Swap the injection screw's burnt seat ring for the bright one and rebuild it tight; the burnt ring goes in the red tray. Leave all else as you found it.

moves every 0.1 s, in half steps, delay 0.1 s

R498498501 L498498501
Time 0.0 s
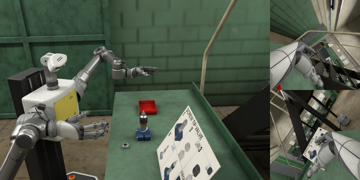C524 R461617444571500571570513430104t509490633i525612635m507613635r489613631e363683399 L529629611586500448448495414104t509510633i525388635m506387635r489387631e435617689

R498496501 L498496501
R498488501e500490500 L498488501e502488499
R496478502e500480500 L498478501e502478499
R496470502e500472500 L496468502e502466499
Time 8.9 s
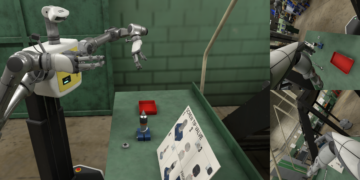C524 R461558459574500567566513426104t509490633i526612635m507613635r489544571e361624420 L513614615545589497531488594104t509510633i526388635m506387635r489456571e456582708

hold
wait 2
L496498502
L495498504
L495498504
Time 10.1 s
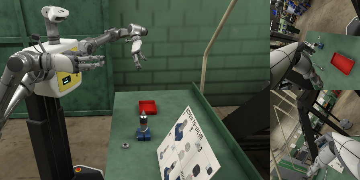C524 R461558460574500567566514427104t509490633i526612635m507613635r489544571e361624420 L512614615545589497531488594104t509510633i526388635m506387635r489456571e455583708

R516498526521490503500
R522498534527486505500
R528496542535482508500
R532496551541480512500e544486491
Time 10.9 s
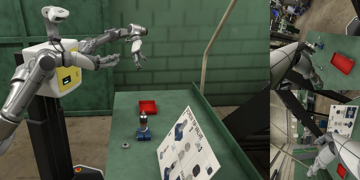C524 R473556480558471576574556464104t509490633i526612635m507613635r489544571e376619418 L512614615546589497531488594104t509510633i526388635m506387635r489456571e455583708

R542508586560472540500e571468496
R541514589559476548500e572462498
R540520592559478557500e570452499
R536526593558480564500e572448502
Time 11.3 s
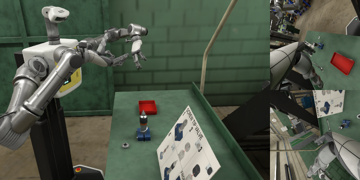C524 R483558498556456570554584509104t509490633i526612635m507613635r489544571e391613417 L512614615545589497531487594104t509510633i526388635m506387635r489456571e455583708

R533534591554484570500e571444507
R529544588550488576500e568442509
R526552585546492580500e565434512
R522558576543498584500e556432512
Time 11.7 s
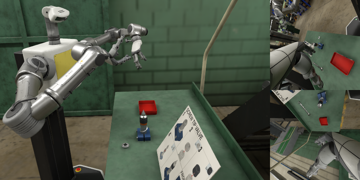C524 R492566518572464559503587549104t509490633i526612635m507613635r489544571e405601418 L512614615545589497531488594104t509510633i526388635m506387635r489456571e455583708

R517562567537506586500e553428515
R511568557533512586500e548428518 Le502500499
R506570546528518586500e542430520
R503568531525524583500e533430518
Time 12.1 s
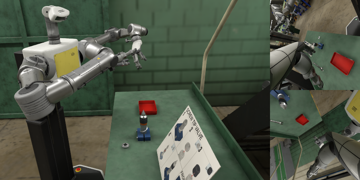C524 R496582531588501548460557572104t509490633i526612635m507613635r489544571e416585421 L512614615545589497531488594104t509510633i526388635m506387635r489456571e455583708

R503564521521528579500e529430520
R502562510519532575500e523430520
R500558500518536569500e516436521
R500550491515538561500e511442519
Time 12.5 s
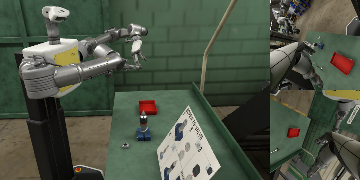C524 R498598535583545532456518588104t509490633i526612635m507613635r489544571e422569425 L512614615545589497531488594104t509510633i526388635m506387635r489456571e455583708

R500542485512538556500e508446518
R500536480511538548500e503450516
R499530478509536540500e500456515
R501524478509532533500e500464513
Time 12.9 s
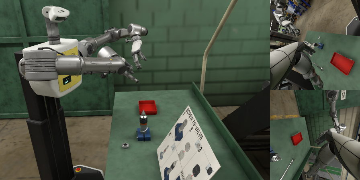C524 R498610530565575514484495599104t509490633i526612635m507613635r489544571e423555430 L512614615545589496531488594104t509510633i526388635m506387635r489456571e455583708

R502516479508530527500
R501512482507524521500
R500508485505518515500
R499504489502512510500
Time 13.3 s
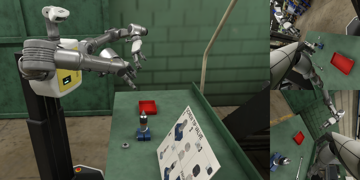C524 R498614526553585508504488599104t509490633i526612635m507613635r489544571e423549432 L512614615545589496531488594104t509510633i526388635m506387635r489456571e455583708

R497502495501506506500
R495500498501502502500
hold
hold
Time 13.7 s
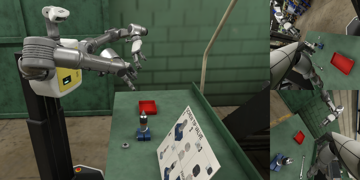C524 R498614526551586507507488599104t509490633i526612635m507613635r489544571e423548432 L512614615545589496531488594104t509510633i526388635m506387635r489456571e455583708

R497498499
hold
hold
R495498498
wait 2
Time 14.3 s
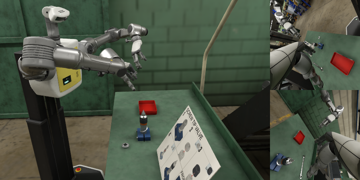C524 R498614525551586507507488599104t509490633i526612635m507613635r489544571e422548432 L512614615545589496531488594104t509510633i526388635m506387635r489456571e455583708

R496498500
hold
Rt500503501i500498501m500499500
R504514500501506506500t501506501i500495501m500495500
R512534501502512514500t501509501i500492501m500492500
R519552502501518522500t502510500i500492499m500490500
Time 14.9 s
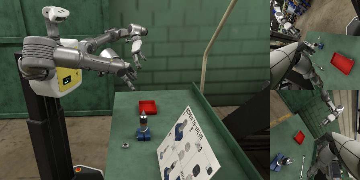C524 R498615526549587506509488599101t509493634i526609636m506611635r489544571e423548433 L512614615545589496531488594104t509510633i526388635m506387635r489456571e455583708

R523564503503522525500t502509500m500490500
R523568503503522525500t501509500i500498498m500489500
R523568503503522525500t502509500i500497499m500489500
R522566501501522526500t502510500i500493500m500489500
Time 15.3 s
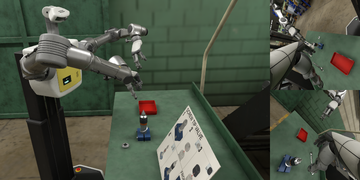C524 R503629526533594502526489596078t511505634i526600635m506598635r489544571e433548439 L512614615545589496531488594104t509510633i526388635m506387635r489456571e455583708

R522566501501522526500t502509500i500490500m500494500
R523568503504524527500t500503500i500489500m500495500
R523570503503524525500t500502500i500495500m500496500
R521570502503518521500t500502500i500495500
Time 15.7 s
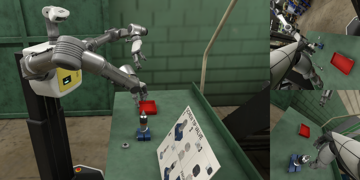C524 R508644527513599499543495590058t513515634i526590636m506588635r489544571e444553446 L512614615546589497531488594104t509510633i526388635m506387635r489456571e455583708

R515570500501514517500t500505500
R508562498500510509500t500499500i500499500
R499548498t500501500i500499500m500499500
R496528500t500499500i500499500
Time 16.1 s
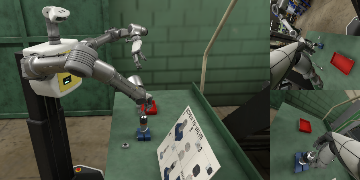C524 R511659527499600499553501584051t513518634i526586636m506585635r489544571e452562451 L512614615545589497531488594104t509510633i526388635m506387635r489456571e455583708

R497508499
hold
Rm500501500
hold
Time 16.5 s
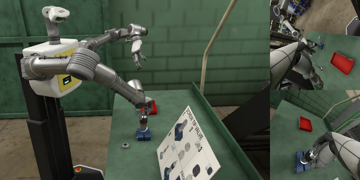C524 R511663527500600499554501584052t513517634i525585636m506585635r489544571e453564452 L512614615545589496531488594104t509510633i526388635m506387635r489456571e455583708

hold
R497498499502498499500t500503500i500497500m500497500
Rt501505500i500495500m500495500
Rt501505500i500495500
Rt501505500i500495500m500495500
Rt501504500i500494500m500495500
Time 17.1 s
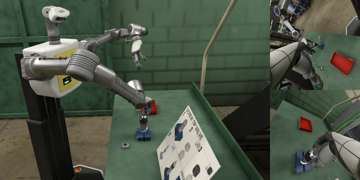C524 R511663527500600500553500585044t514521634i525580636m506581635r489544571e452565451 L512614615545589496531488594104t509510633i526388635m506387635r489456571e455583708

Rt501504500i500495500m500495500
R497498499500498500500t500499500i500494500m500495500
Rt500499500i500494500m501495500
Rt500502500i500499500m501500500
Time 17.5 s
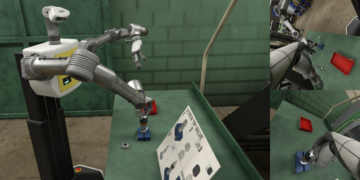C524 R511663527500600500552500585036t514523634i526575636m506575636r489544571e452565451 L512614615545589496531488594104t509510633i526388635m506387635r489456571e455583708

R495500498500498500500t501510499i499496499m500497499r500500499
R495500498500486500500t502517496i499493497m499494497r500500497
R497498497500468500500t502520495i499490497m499491496
R497498499500436500500t501519495r500500497
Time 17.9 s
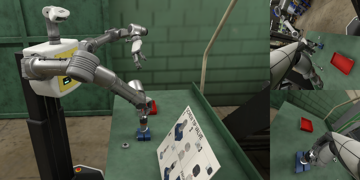C524 R511663527500600500549500587033t514524634i525574636m507574635r489544570e452567450 L512614615545589496531488594104t509510633i526388635m506387635r489456571e455583708

R497498499500406500500t501519496i499489498m500490497r500500497
R497498499501394502500t501519495r500500497
R498498501501390502500t501518496r500500497
R498498501500390500500t501518496i498488497r500501497
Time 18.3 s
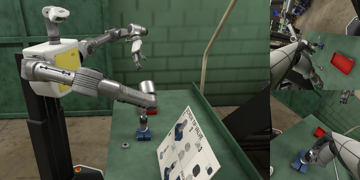C524 R511663527500600500489500599032t514526634i526574636m506574635r489544566e456582452 L512614615546589497531488594104t509510633i526388635m506387635r489456571e455583708

R498498501500390500500t501518496i498489497r500501497
R498500501498390501500t501519496r500501497
R498500501497388499500t501519495
R496500502497388499500t501519495r500501498
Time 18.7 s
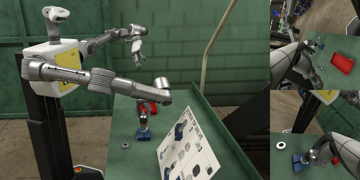C524 R511663527500600501420499559032t514525634i526573636m506574635r489545562e467587471 L512614615545589497531488594104t509510633i526388635m506387635r489456571e455583708

R496498502496390500500t501519495
R496498502496390500500t501519495r500501499
R496498502497396499500t500519495e515462570
R496498502497434499500t500519495
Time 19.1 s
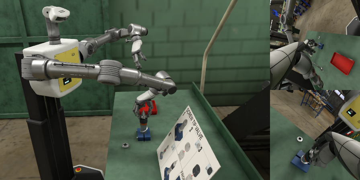C524 R511663527500600501402500481032t514525634i526573636m506573635r489546561e472584489 L512614615545589497531488594104t509510633i526388635m506387635r489456571e455583708

R496498502497476499500t500519495
Rt500519495
Rt500519495
R496500502499498498500t500519495
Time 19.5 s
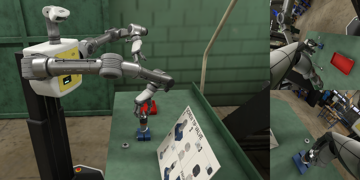C524 R511663527499600500411499454032t514525634i526573636m506573635r489546560e473580494 L512614615545589496531488594104t509510633i526388635m506387635r489456571e455583708

R496500502499486498500t500519495
R498498501500470500500t500519495
R498498501500440500500t500519495
R496500500499412498500t500519495
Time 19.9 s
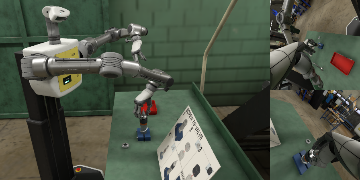C524 R511663527499600500417499444032t514525634i526573636m506573635r489546560e473578495 L512614615545589496531488594104t509510633i526388635m506387635r489456571e455583708

R496500500499400498500t500519495
R496498500500398500500t499519495
R496498500500398500500t499519495
R496498500500398500500t499519495
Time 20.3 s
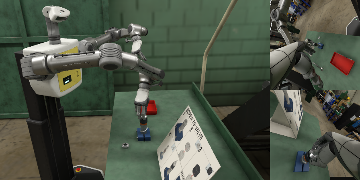C524 R511663527500600500471500404032t514525634i526573635m506573635r489546560e473568496 L512614615545589496531488594104t509510633i526388635m506387635r489456571e455583708

R496498500500398500500t499519495
R496500500500400500500t499519495e482452475
R496500500502398499500t499519495
R496498500502398499500t499519495
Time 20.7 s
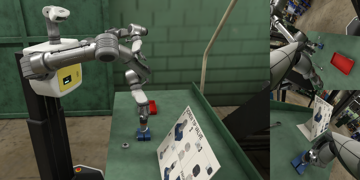C524 R512663527500600499545500411032t514525634i526573635m506573635r489546560e469557492 L512614615545589496531488594104t509510633i526388635m506387635r489456571e455583708

R495500498502398499500t499519495
R495500498502398499500t499519495e472472444
R495498498500398500500t499519495m500492497
R495500498500400500500t499519495
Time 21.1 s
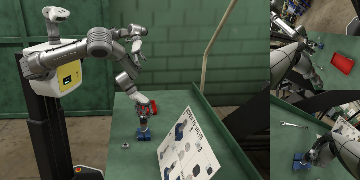C524 R512663527500600500597500475032t514525634i526573635m506573635r489546560e462548478 L512614615545589496531488594104t509510633i526388635m506387635r489456571e455583708

R495500498502400499500t499519495e474478463
R494498496503404501500t498520496
R494498496503440501500t498519496
R495498498502478499500t498519496
